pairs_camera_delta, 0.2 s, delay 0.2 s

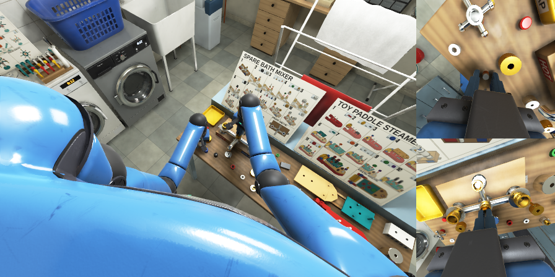R 161 -33 868, 0 47 88, 70 63 -33, 5. L -41 33 940, 0 47 88, 100 -7 3, 28. Base. Camera 869, 0 -47 -88

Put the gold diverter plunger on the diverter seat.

R: position x=+0 y=+6 z=+10 rotation rx=+0.1 ry=+0.0 rz=+0.0 grip=-5 | L: position x=+0 y=+0 z=+1 rotation rx=+0.1 ry=+0.0 rz=+0.0 | base forward=+0 left=+0 turn_left=+0.0
